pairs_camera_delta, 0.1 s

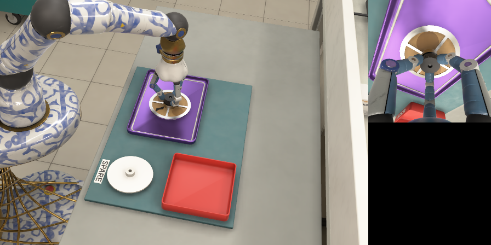R -42 -76 1471, -6 69 72, 99 12 -3, 28, tips 0 -21 146, 19 12 146, -19 11 146. Base. Camera 1057, 6 -69 -72

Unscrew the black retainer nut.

position x=+2 y=-1 z=+0 rotation rx=+1.7 ry=-19.4 rz=-20.1 grip=-15 thumb thumb_x=+0 thumb_y=+28 thumb_z=-16 index index_x=-32 index_y=-20 index_z=-24 middle middle_x=+33 middle_y=-20 middle_z=-25 | base forward=+0 left=+0 turn_left=+0.0
